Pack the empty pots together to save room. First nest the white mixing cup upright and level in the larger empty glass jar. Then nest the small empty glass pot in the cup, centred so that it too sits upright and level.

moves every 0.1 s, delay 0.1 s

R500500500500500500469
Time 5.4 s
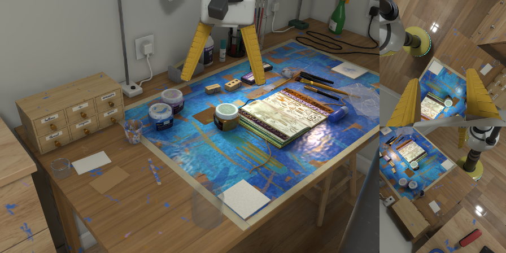C537 R516589406500600500400500509111e602499341

R496504505501500500500
R490510512502499500500
R482518522503499500500
R475526530504499500500
R472529535504499500500
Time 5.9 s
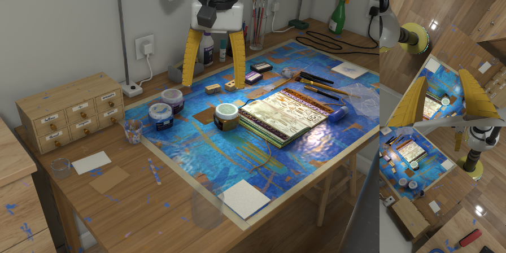C537 R511595413500600503400500508080e596500345

R470531536505499500500
R471530536505499500500
R471530536506499500500
R471530536506499500500
R470530536506498500500
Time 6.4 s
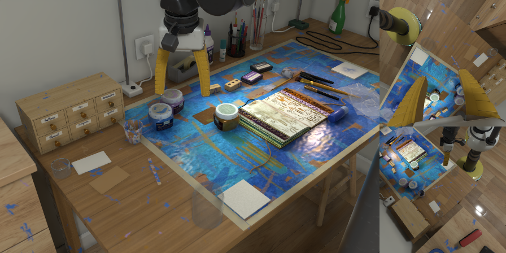C537 R495611432501599511400500506080e577507360

R470530536506498501500
R471530536506499501500
R471530536506499500500
R471530536506498500500
R470530536505498501500
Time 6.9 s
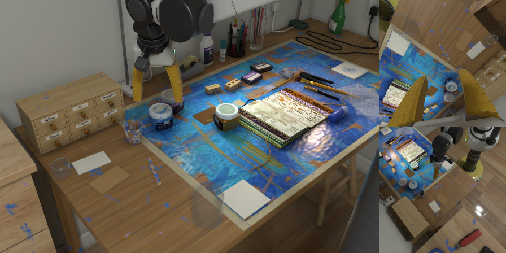C537 R480628452501598521400501504080e560521374

R471529536505499501500
R470530537505499500500
R470530537505499500500
R473532535504499501500
R477534532
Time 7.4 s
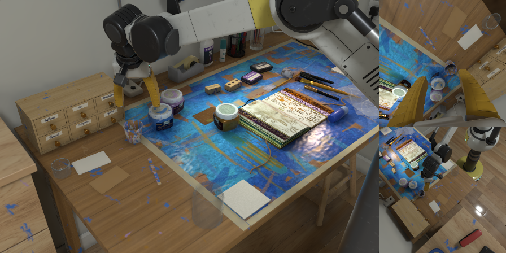C537 R464644471501596528400501502080e545543387

R484531524502500501500
R492524515
R498514507
hold
hold
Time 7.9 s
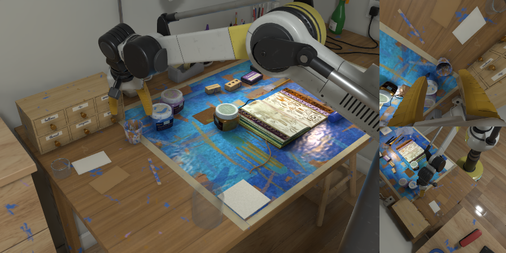C537 R459657480501596529400500502080e539563394

hold
R499501500
R499507502
R498514503
R498522506
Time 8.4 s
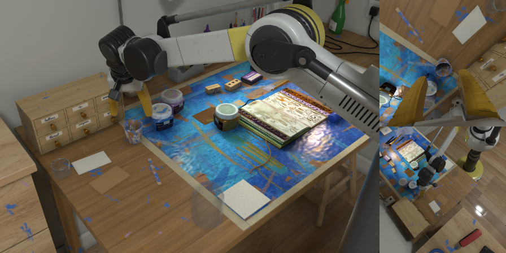C537 R459659481500595530400500501080e539564394

R497527507
R498525507
R499521506
R500514505
R500508503
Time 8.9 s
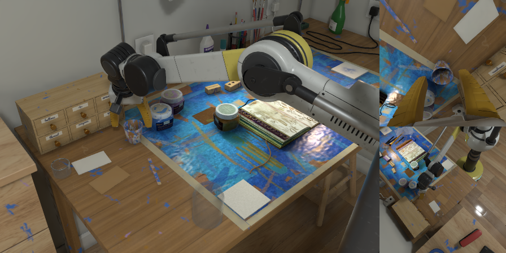C537 R458671484501595530400500501080e537576396

R501504501
hold
R500500500
hold
R500500500500500500473
R500500500
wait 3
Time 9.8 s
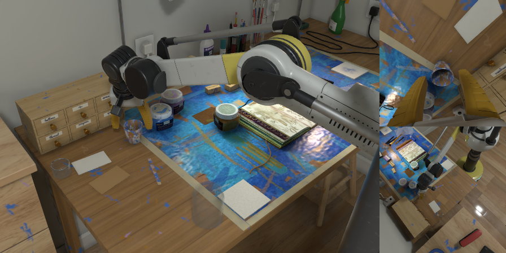C537 R458673485500595530400500501080e537578397

hold
hold
hold
hold
hold
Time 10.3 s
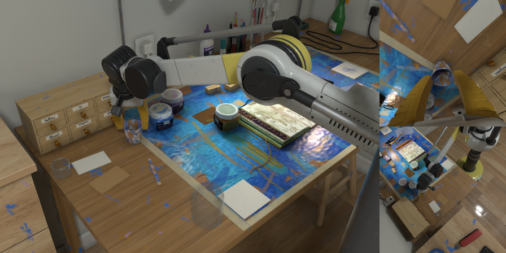C537 R458673485500595530400500501055e537578397

R500489500
R500477500
R500462500
R501452499
R504449494
R509452488
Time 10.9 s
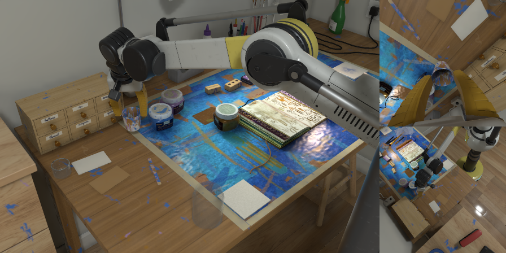C537 R458658484500596530400500501055e539568396

R517465476
R525478465
R529490459
R530497457
R530500456
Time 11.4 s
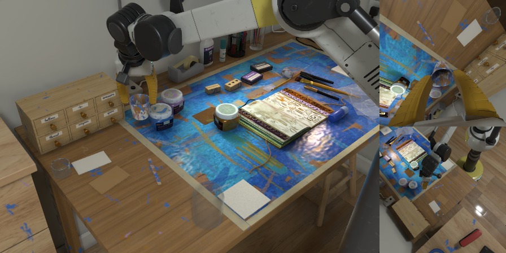C537 R468642470500595530400499501055e547540386

R531500456
R531501456
R530501456
R530501455
R531500455
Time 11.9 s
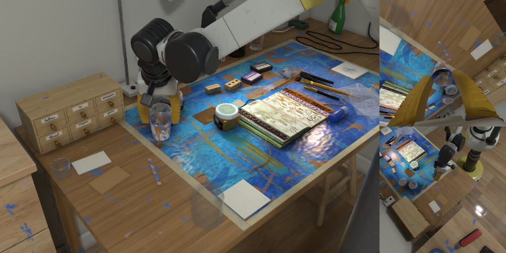C537 R484642447499595531400499501055e557523374

R530501456
R531501456
R530500457
R530501457
R529502457
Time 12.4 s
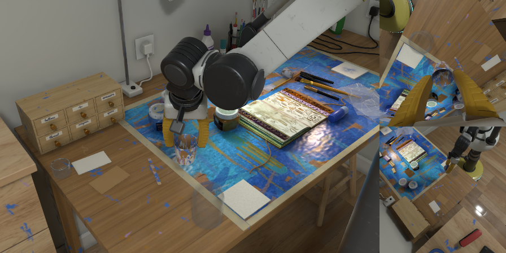C537 R500641423500595531400499501055e567512362

R527504461
R518509473
R509512486
R502509495
hold
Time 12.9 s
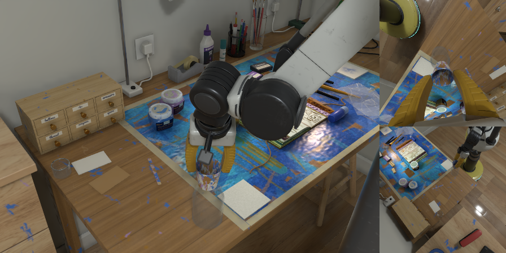C537 R512645407500595531400499501055e572508355

hold
R500500500
R500502500
R500508500
R500515500
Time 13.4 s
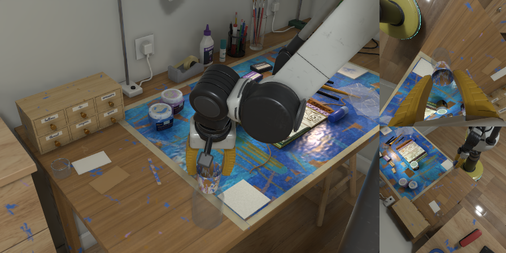C537 R512646406500595530400500501055e571508356

R500520500
R500522499
R500520499
R500517500
R500512500
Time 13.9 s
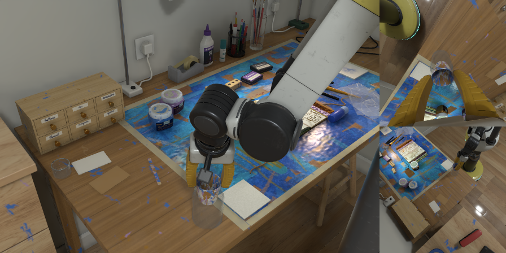C537 R512656406500595530400500501055e562514360

R500508500
hold
hold
hold
R500500500500500500510
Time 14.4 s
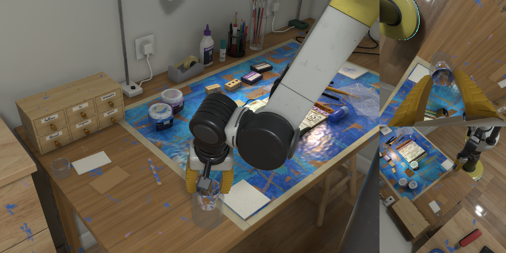C537 R512660406500595530400500501055e559516362

hold
hold
hold
hold
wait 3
R497493501500500500503
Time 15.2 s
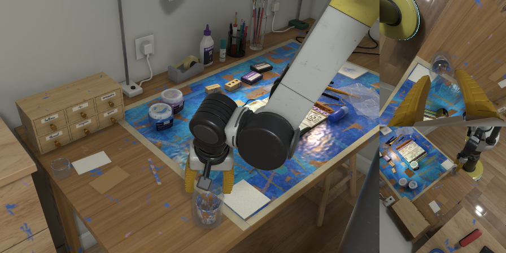C537 R512660406500595530400500501065e559516362

R492486503500499500500
R479486508500497500500
R465490513501495501500
R456496516502491501500
R455499515503488502500
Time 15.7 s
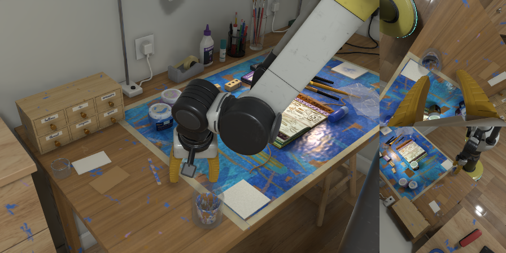C537 R501654410499595530400500496069e560515361

R455501515503485502500
R455501516504484503500
R455501516504483503500
R455501516504482503500
R455502516504481503500
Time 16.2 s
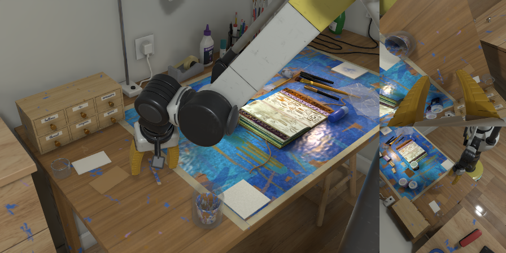C537 R477654419487593533405498468069e552522364

R455502516504481503500
R454501516504481503500
R454501515504481503500
R454501515504481504500
R453502516504481504500
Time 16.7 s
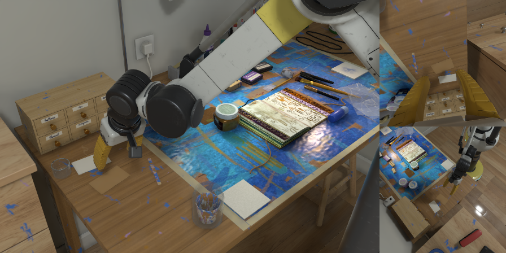C537 R453655427473591532421498439069e545530368

R454502516504483503500
R455502516503484503500
R456505516503485503500
R458510516503488503500
R464517514502492502500
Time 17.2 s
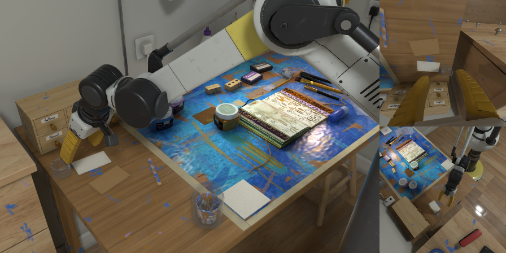C537 R429657436461588528442500418069e537543374

R471522513
R481520510501498501500
R489516506
R496508502
R499503501500500501500
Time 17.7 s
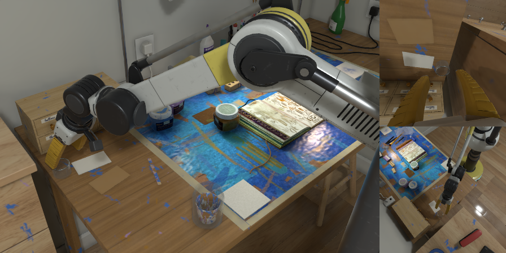C537 R418666441458587526447501415069e530560378

hold
hold
R497510502
R493521504
R489528507
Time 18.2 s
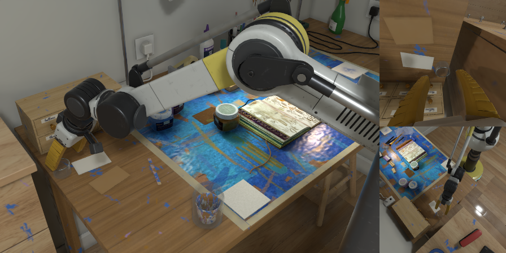C537 R417669442458587526447500415069e529562379

R488527507
R491521505
R494513503
R497506502
hold
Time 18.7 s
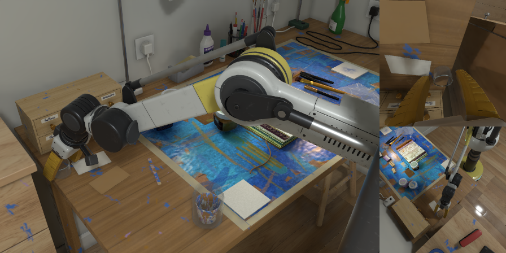C537 R412680445458587526447500415069e526577381

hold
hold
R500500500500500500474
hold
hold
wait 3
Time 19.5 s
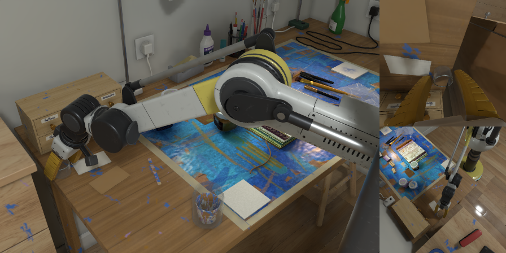C537 R412680445458587526447500415050e526578381

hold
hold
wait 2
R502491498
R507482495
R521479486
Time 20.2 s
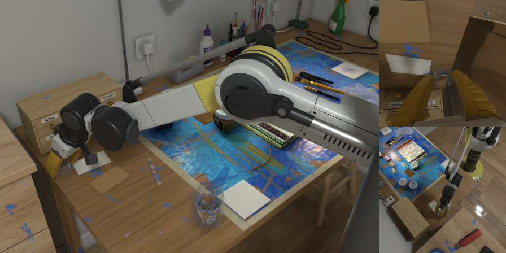C537 R413677444458587526447500415047e526576381

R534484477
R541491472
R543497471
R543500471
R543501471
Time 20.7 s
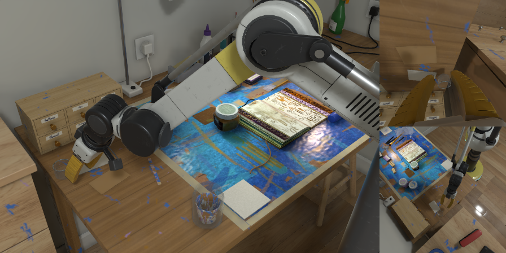C537 R432672431457586527447500415043e532553376

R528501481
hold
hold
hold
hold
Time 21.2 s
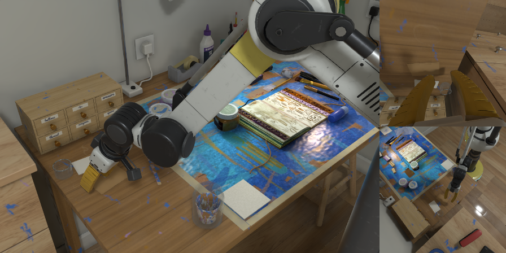C537 R441672425458587526447500415043e535545373

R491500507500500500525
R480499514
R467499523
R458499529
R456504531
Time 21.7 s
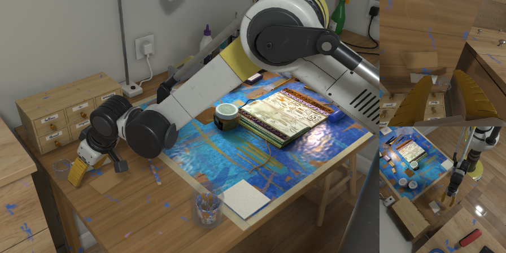C537 R431671432458587526447500415067e533550375

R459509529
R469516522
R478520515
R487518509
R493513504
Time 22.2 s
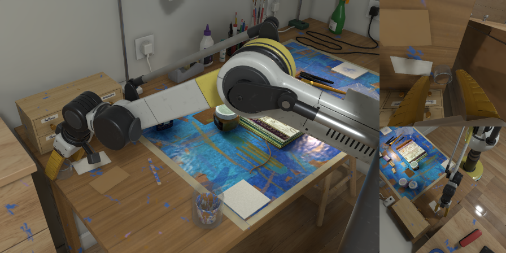C537 R414678444459587526447500415069e527573380

R497506501
hold
R500500500
hold
R500500500500500500473
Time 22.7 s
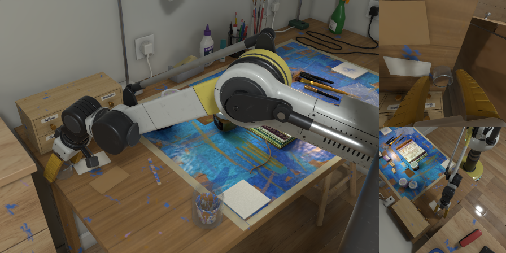C537 R413681445458587526447500415069e526578381

hold
hold
hold
hold
hold
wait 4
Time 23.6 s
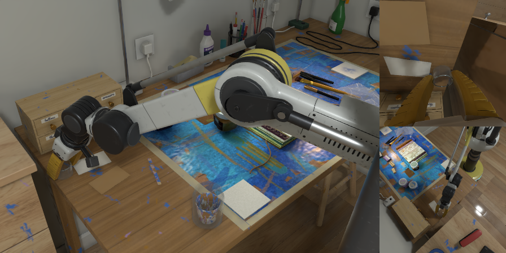C537 R413681445458587526447500415046e526578381

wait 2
R501494499
R505487497
R517485489
R530488480
R538493473
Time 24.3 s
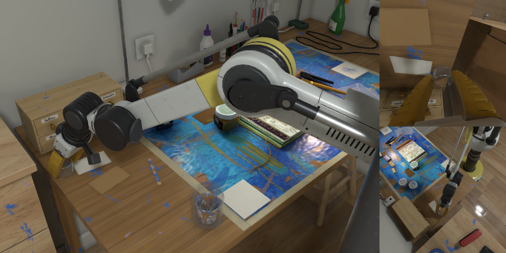C537 R416677443457587527447500415046e527570380

R542497471
R543500471
R544500471
R543500471
R543500471
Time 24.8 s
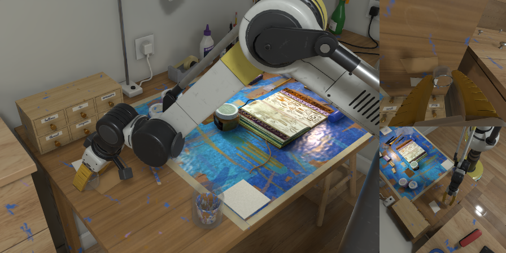C537 R437675427457586527447500415046e533549375

R542501472
R538502474
R529508480
R520513486
R510514493
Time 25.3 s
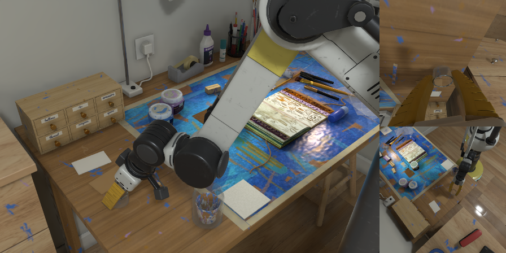C537 R458676413457586527447500415046e537540371

R504512498
hold
R500502500
hold
hold
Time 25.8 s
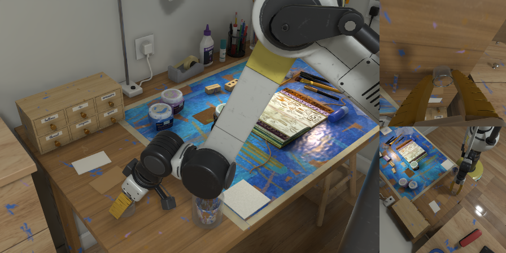C537 R460681412458587526447500415046e536543371

R500500500500500500521
hold
hold
hold
hold
hold
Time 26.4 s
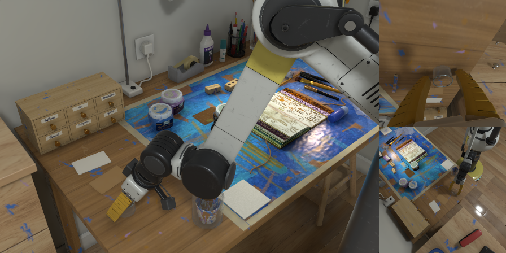C537 R460681412458587526447500415066e536543371

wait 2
R500500500497500496500
R500499500495500492500
R499498501493500489500
R499497501492500487500
R498496502492500486500
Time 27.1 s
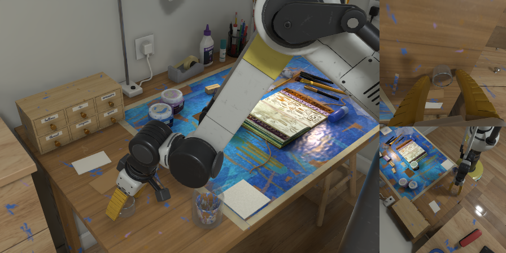C537 R460680412469593519447500415066e536542371

R498496501492500486500
R498496501491500486500
R499497501492500487500
R500498501493500489500
R500498500494500490500
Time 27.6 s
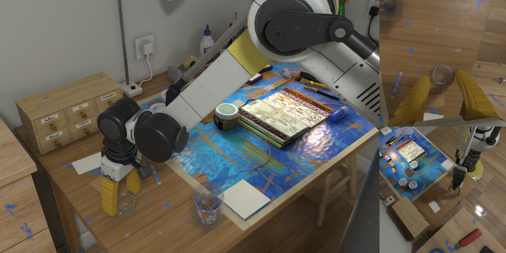C537 R459678412493600505447500415066e535545373

R500499500496500494500
hold
hold
R500501499
R499502499
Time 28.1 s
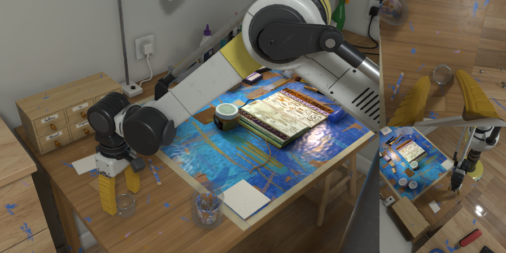C537 R460678412500600500447500415066e533549375

hold
hold
hold
R500500500500500500477
hold
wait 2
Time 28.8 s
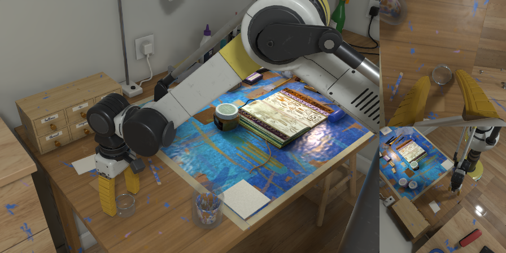C537 R459678412500600500447500415062e533549374

hold
hold
hold
R500500500500500500496
hold
hold
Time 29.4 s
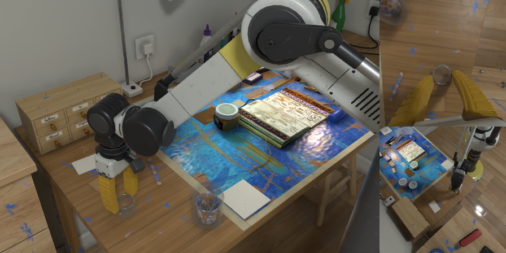C537 R459678412500600500447500415048e533549374

R500489500
R500476500
R501461500
R502451500
R508448499
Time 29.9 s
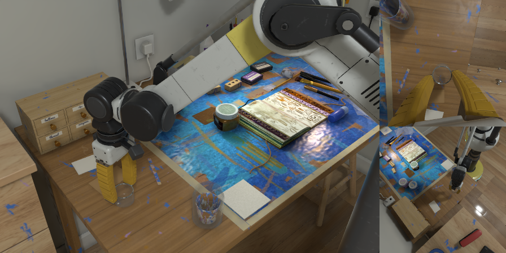C537 R459666412500600500447500415048e536543373

R516451498
R531465497
R545480496
R554491495
R555497494
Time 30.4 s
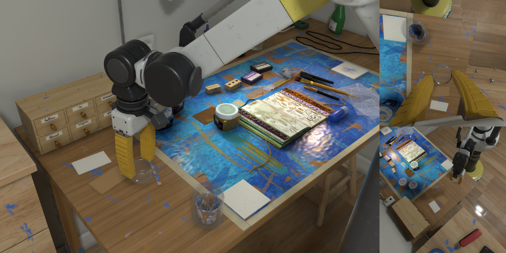C537 R475647411499600500447499415048e551525368

R554500495
R555501495
R554502495
R549504495
R534508497
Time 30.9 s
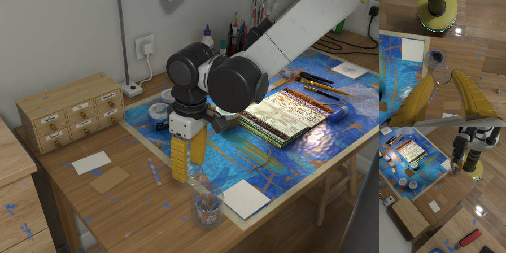C537 R503647407499600500447499415048e565513365

R518512498
R507509500
R502503500
hold
hold
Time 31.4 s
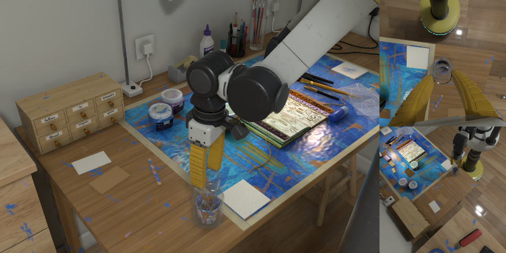C537 R511651407500600500447500415048e568512365

hold
hold
R500508501
R499516501
R499520501
R500518500
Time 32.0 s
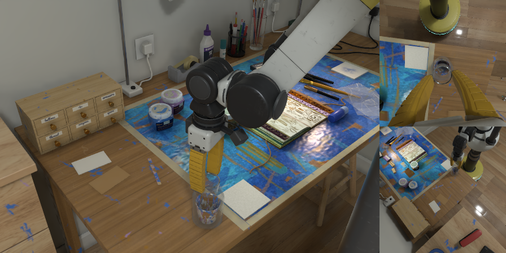C537 R510655407500600500447500415048e565514367

R500513500
R500508500
R500504500
hold
hold
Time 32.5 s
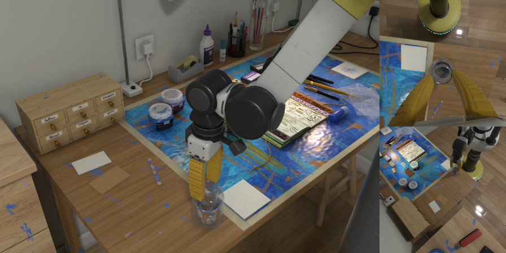C537 R510660407500600500447500415048e561518370

R500500500500500500510
R500500500500500500504
hold
hold
hold
hold
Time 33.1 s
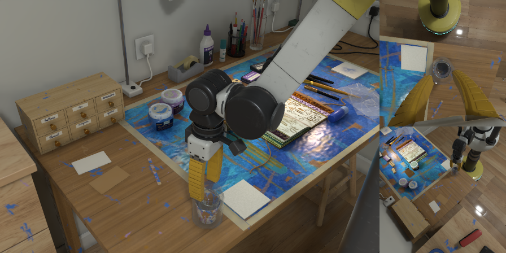C537 R510660407500600500447500415051e561518370

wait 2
R500490500500500500529
R500479500
R501467500
R500461500
R500467500
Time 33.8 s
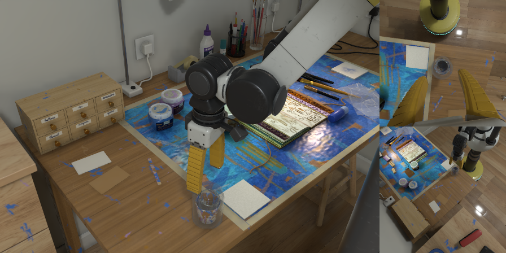C537 R510650407500600500447500415081e567513366

R500478499
R500490500
hold
hold
hold
R501506504501497502465
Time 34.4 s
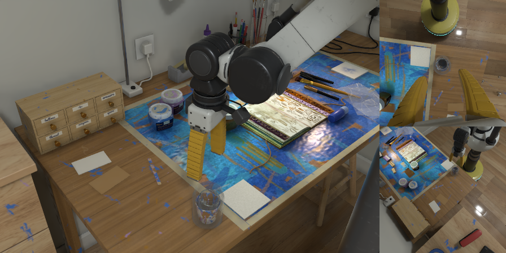C537 R510642407500600500447500415081e573508361

R503514509502493504500
R505524514502491505500
R506529516503490505500
R505529513503490506500
R503524508503490506500
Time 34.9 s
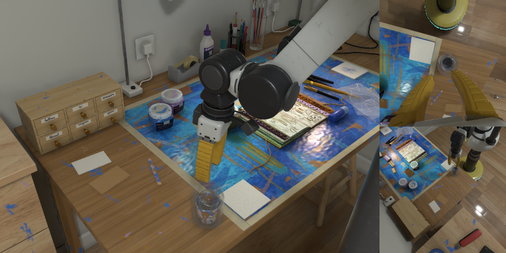C537 R512652413492600503460499408046e570512367

R501517504502492504500
R500511502502495502500
R500505500501498501500
hold
hold
